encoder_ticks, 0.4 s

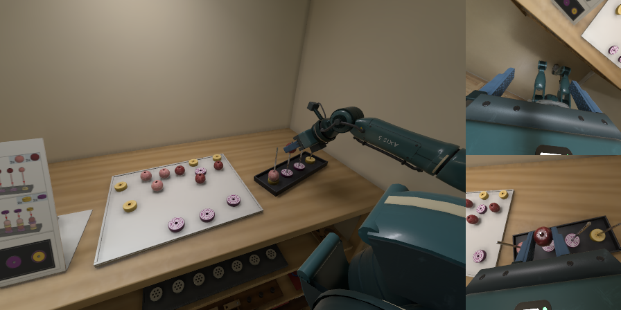R joints 108 109 -102 101 -92 50 -5, 412 -603 126, 71 -6 -70, -8 -100 1, 33. L joints 145 41 -113 102 -48 98 -124, 375 181 323, 0 0 -100, 0 -100 0, 110. Torso joints 360. Base. Head -41 31. Camera 97 -59 452, 65 -56 -51, -66 -76 0
3273,3291,885,3193,1005,2621,1991,33,3701,2509,767,3203,1507,3167,635,110,360,0,0,2048,1582,2400

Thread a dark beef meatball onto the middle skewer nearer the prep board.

3223,3284,777,3178,1005,2463,1978,29,3702,2509,767,3203,1507,3167,635,110,360,0,0,2048,1583,2400
